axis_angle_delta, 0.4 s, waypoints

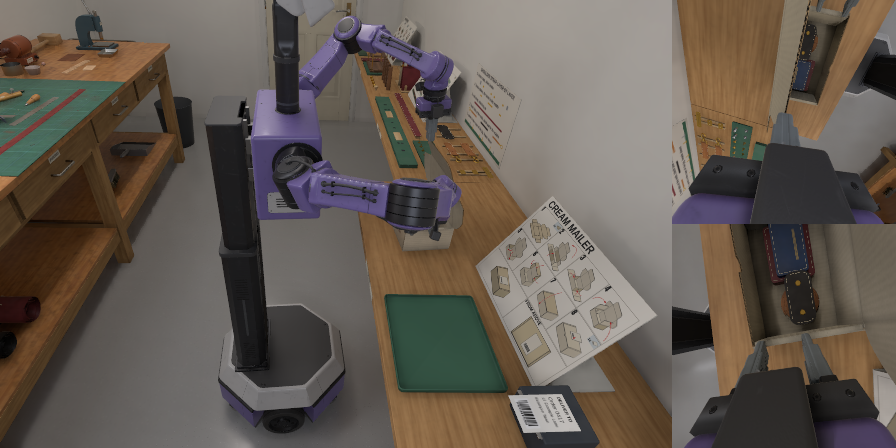R 445 -100 93, 0 42 -91, 100 3 1, 49. L 492 99 310, 10 0 -99, -99 -3 -10, 0. Base. Camera 44 -1055 841, 11 79 -60, 99 -11 5

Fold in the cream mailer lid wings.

right position: 0.1 0.0 -0.3; rotation: -0.45 0.86 0.22 0.2; gripper: 5.0
left position: -2.7 -0.1 -6.1; rotation: 0.12 0.99 -0.08 0.8; gripper: 0.0
base: 0.0 0.0 0.0
